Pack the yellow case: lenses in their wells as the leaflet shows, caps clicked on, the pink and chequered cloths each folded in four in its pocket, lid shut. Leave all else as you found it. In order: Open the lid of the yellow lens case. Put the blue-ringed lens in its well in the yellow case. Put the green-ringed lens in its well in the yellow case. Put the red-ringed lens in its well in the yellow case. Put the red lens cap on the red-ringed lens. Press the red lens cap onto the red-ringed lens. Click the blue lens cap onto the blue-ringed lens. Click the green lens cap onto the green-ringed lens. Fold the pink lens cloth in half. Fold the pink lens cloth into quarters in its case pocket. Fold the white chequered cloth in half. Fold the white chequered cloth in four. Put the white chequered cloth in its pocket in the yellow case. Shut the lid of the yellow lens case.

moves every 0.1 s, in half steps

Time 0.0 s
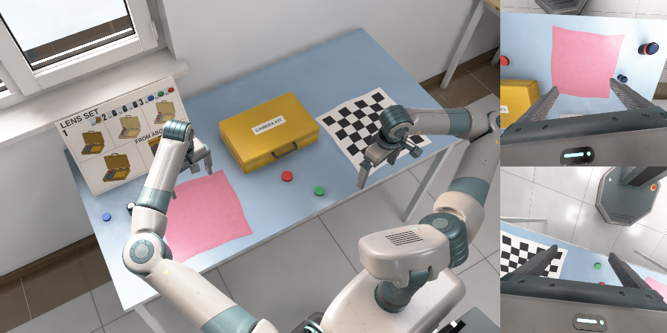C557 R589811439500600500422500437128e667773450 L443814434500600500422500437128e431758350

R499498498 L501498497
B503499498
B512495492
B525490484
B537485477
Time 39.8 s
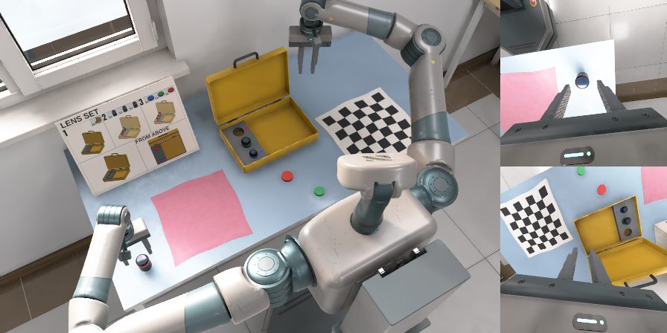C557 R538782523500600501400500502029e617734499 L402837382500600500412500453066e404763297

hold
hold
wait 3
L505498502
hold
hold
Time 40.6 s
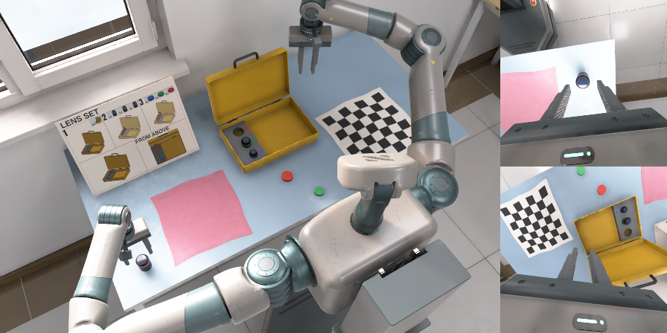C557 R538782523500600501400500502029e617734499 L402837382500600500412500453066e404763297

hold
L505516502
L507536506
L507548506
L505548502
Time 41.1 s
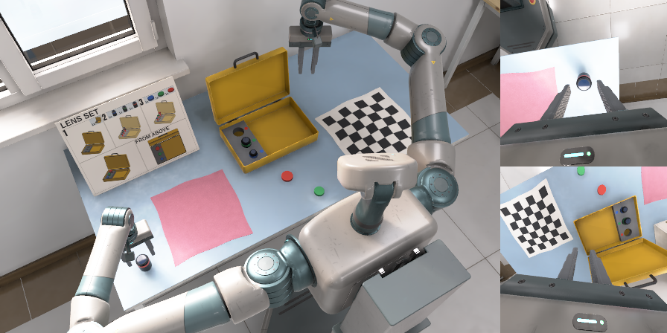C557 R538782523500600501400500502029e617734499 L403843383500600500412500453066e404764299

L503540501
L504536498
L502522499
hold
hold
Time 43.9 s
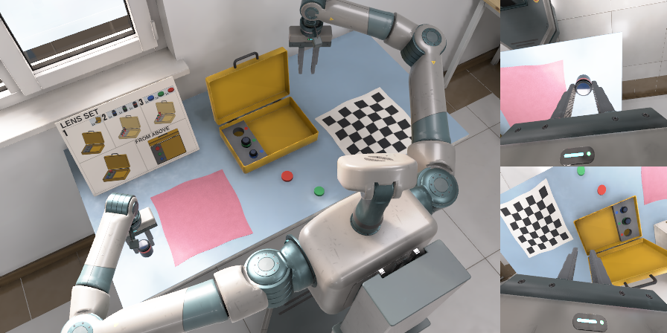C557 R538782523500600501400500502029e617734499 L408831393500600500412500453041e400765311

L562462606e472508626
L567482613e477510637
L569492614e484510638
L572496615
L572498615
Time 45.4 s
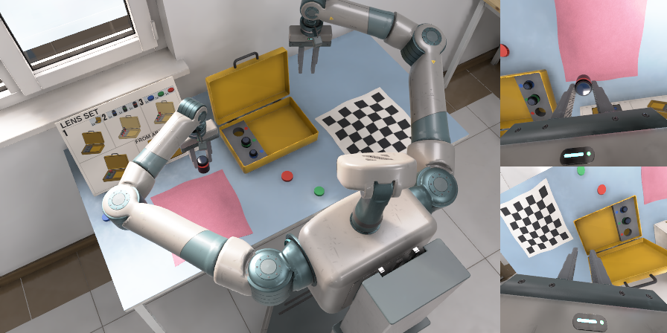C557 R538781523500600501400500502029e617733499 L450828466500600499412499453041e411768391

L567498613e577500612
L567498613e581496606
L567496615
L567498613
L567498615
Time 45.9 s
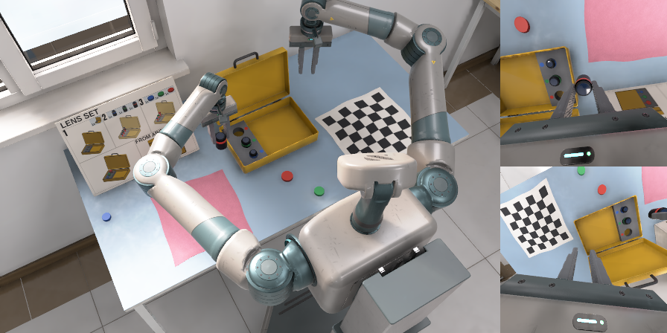C557 R538782523500600501400500502029e617734498 L464828491500600499412499453041e428767414

L566502611
L560516603
L551532587
L531546556
L515548529
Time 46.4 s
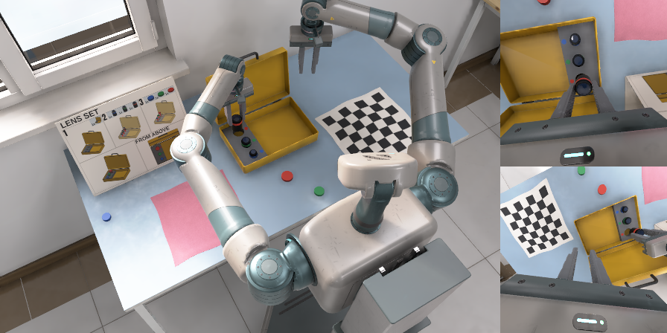C557 R538782524500600501400500502029e617734498 L477833512500600499412499453041e451768431

L501534506
L497516499
hold
hold
hold
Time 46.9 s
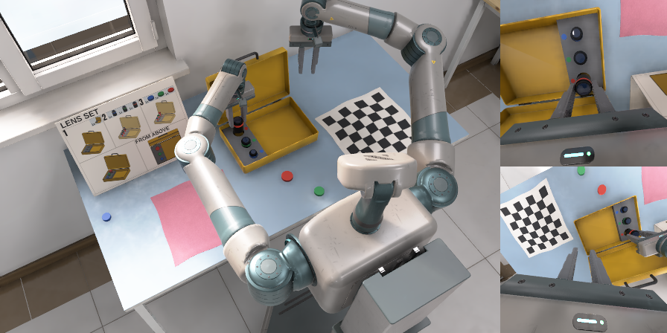C557 R538782523500600501400500502029e617734498 L477837513500600500412500453041e452771432

hold
hold
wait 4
L498496494
Le503496501
hold
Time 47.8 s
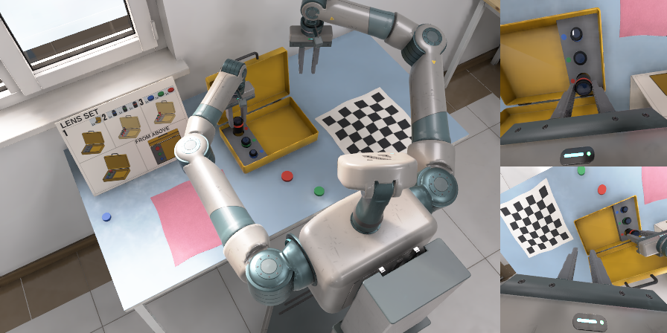C557 R538782523500600501400500502029e617734498 L477837513499600500412500453041e452771431

hold
L498498496
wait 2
L500506496
L500514496
L500522496
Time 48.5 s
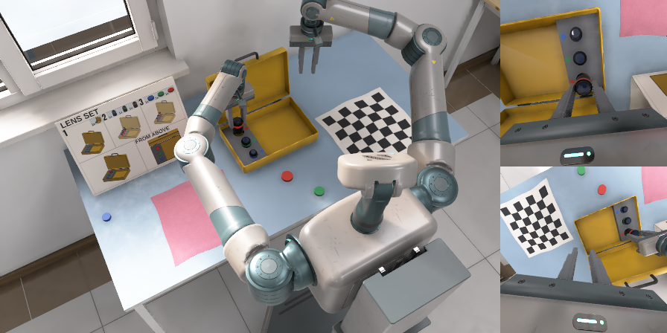C557 R538782523500600501400500502029e617734498 L477839513500600500412500453041e452771431

L498522496
L498524496
L498526496
L498530496
L498530496
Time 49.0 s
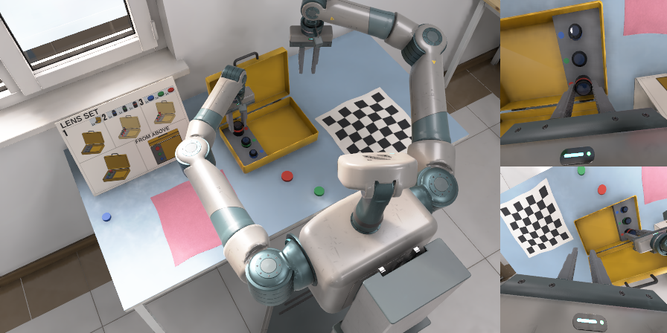C557 R538782523500600501400500502029e617734498 L477845513500600500412500453041e452775431

L498520496
hold
hold
R495518478500496500537 L498498496500500500511
R489540459500490500500 L498494496
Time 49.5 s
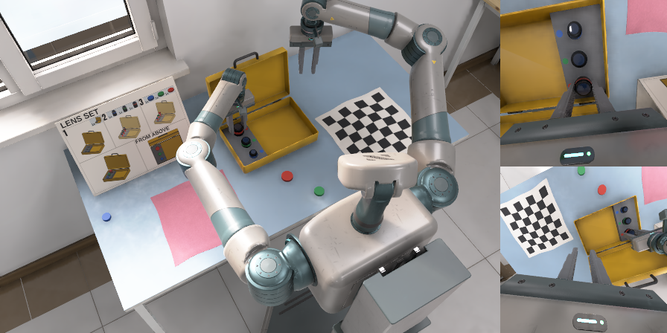C557 R538782523500600501400500502034e617734499 L477847513500600500412500453051e452776431

R481564436500484500500 L500482496
R477576423500480500500 L497464493
R478586414500478500500 L483450470e468474486
R476590410498476501500 L465446445e437474466
R473592409498476501500 L448454416500498500500e410482443
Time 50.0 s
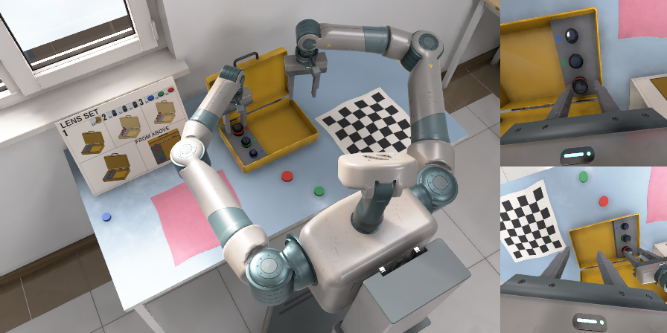C557 R534799508500600501401500488066e618742500 L474840509500600500412500453052e446773428

R473592407497476499500 L436466399e398490427
R473592409500478500500 L430476389e394494413
R476592410500478500500 L428480385
R477590412500478500500 L428480385
R477590412498476501500e459546505 L428478385
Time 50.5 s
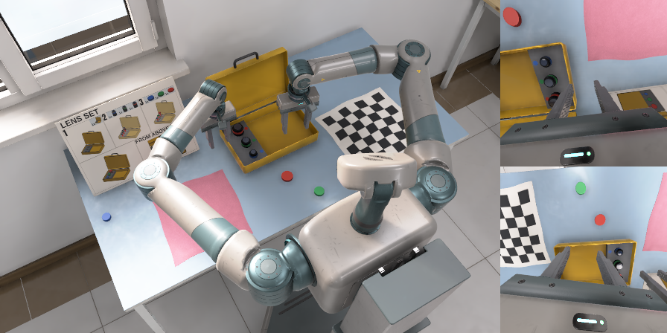C557 R528820488500600501404501471066e612752502 L460835487499600501412500452052e424771409

R476592410498476501500 L428478385
R477592412498478501500 L429480387
R477588418500478500500 L431480391
R481584427500480500500 L436482399
R487574449 L448484416e458488418
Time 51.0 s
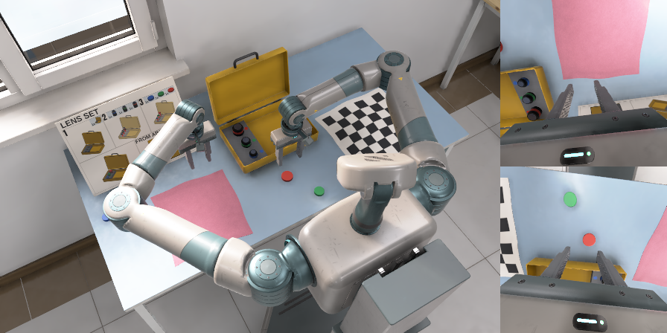C557 R523839470500600501411501455066e601763502 L445831463500600501412500452052e408770386

R494560470 L461488436
R500536489 L480492463
hold
hold
L501498497
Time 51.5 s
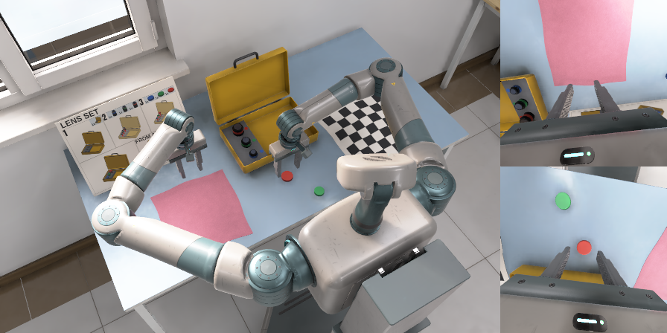C557 R522848467500600500412500453066e598769502 L439829455500600500412500452052e404768378

R501498497
hold
hold
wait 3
R503500501 L504498500
L505498502
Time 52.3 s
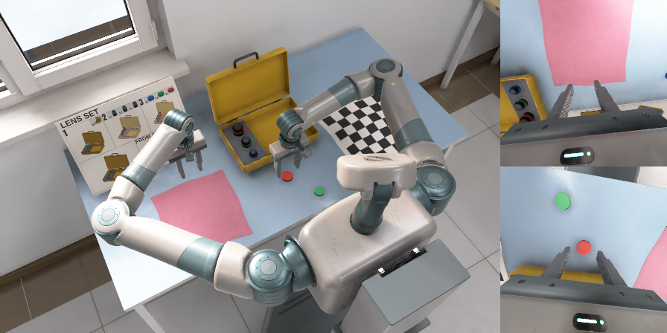C557 R522848467500600500412500453066e598769502 L439829455500600500412500452052e404768378

R505500502
R504498500
hold
hold
hold
R501522497
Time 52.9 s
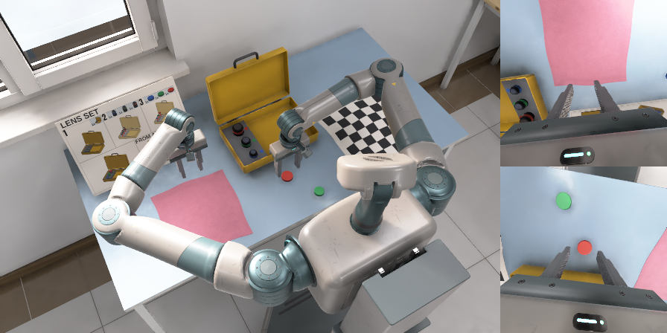C557 R522848467500600500412500453066e599769502 L440829455500600500412500452052e404768378

R502542495
R502556495
R501546497
R502530499
hold
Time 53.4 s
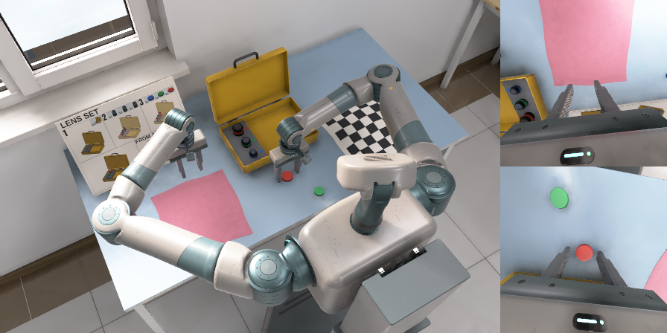C557 R522857467500600500412500453066e598775501 L440830455500600500412500452052e404768378

hold
hold
R501498497500500500462
hold
hold
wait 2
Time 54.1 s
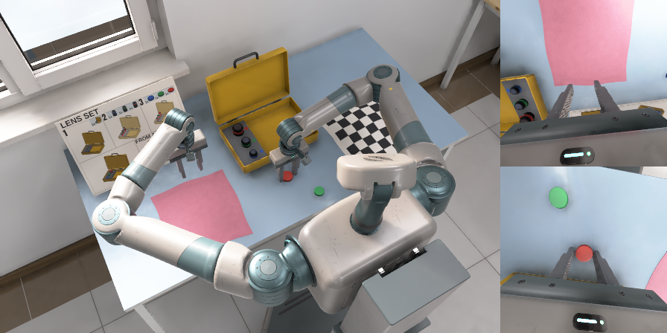C557 R522857466500600500412500453041e598775501 L440829455500600500412500452052e404768378

hold
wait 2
R502482499 L476504489500500500503
R499464503 L445510478
R491438510 L409520466
R480420520e488446503 L389524457
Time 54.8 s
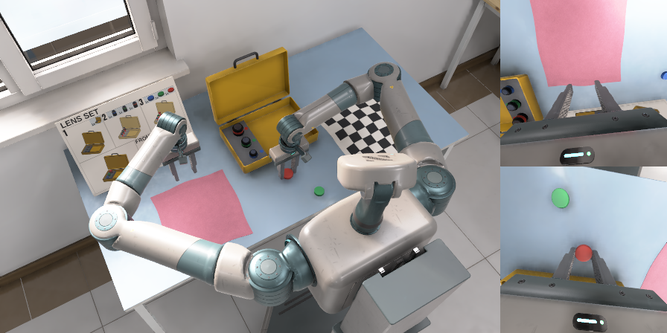C557 R522853467500600500412500453041e598772502 L432831453500600500412500452055e402769373

R467406534e484436503 L377526453e479508426
R455402546 L374526452e482506429
R441416560 L374526452e485500437
R432438573 L374528452
R422466582 L374528452
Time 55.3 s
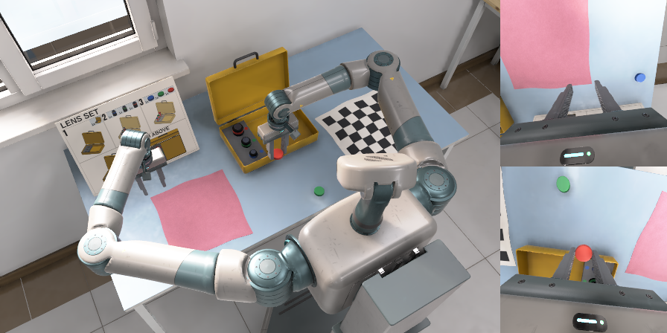C557 R510834479501600500412500453041e590759501 L402838442501600500412500452055e398771355

R416480589 L374528452
R415494590 L374528452
R413498590 L374526452
R413500590 L380524454
R415500591 L388522457e500506496
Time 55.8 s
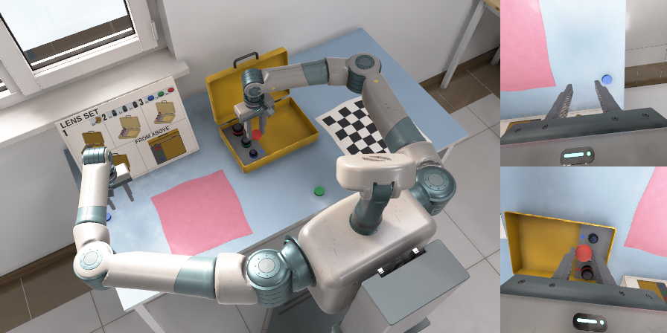C557 R492832497501600499412500453041e577760498 L377844432501600500412501452055e397773349

R420502587 L408520464e501502502
R428506579 L432514473
R449518557 L461506484
R469528535
R489526516
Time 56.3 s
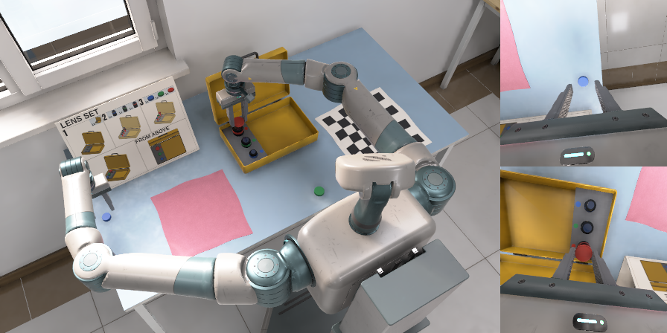C557 R478835512501600499412500453041e560762491 L362848427500600500412500452055e397773349

hold
L504496498
hold
hold
hold
hold
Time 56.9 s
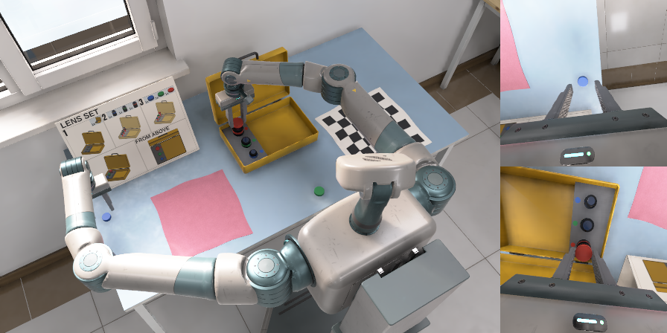C557 R477837513500600500412500453041e560763491 L362848427500600500412500452055e397773349

hold
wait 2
R502510499
R504520498
R504524500
R504522500
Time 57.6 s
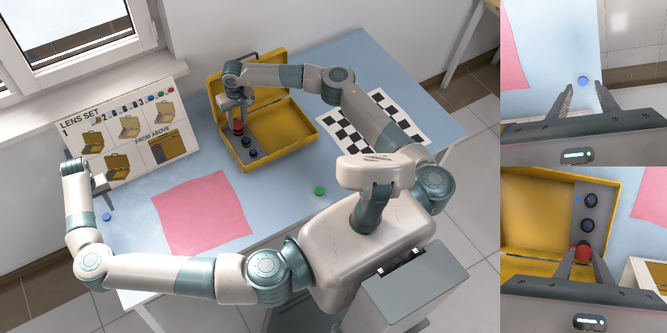C557 R477840513500600500412500453041e560765491 L362848427500600500412500452055e397773349

R504520498
R504518498
R501516497
R502522499
R502528499500498500500
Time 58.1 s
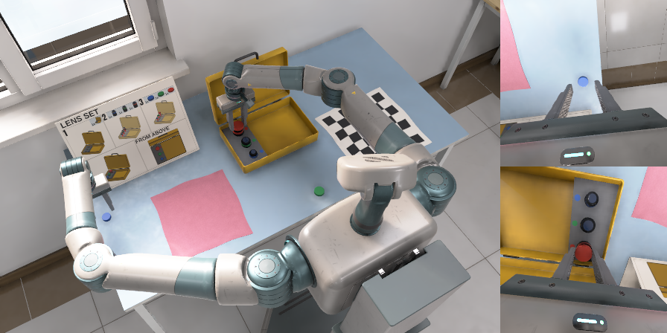C557 R477842513499600500412500453041e560767491 L363847427500600500412500452055e397773349

R504532498
R503530497
hold
R503510497
R503502497
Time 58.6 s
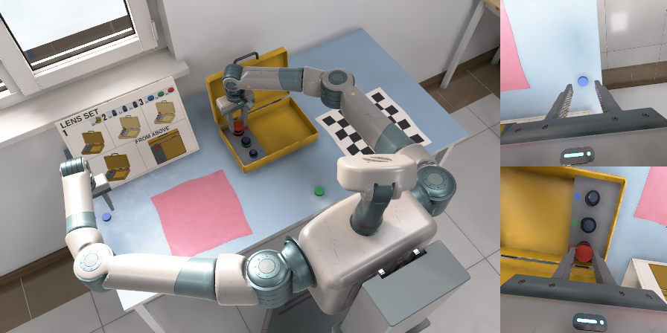C557 R477844513500600501412500452042e559768490 L362848427500600500412500452055e397773349

R503500497
hold
hold
R503498497498500501510
R503496497
R504490498
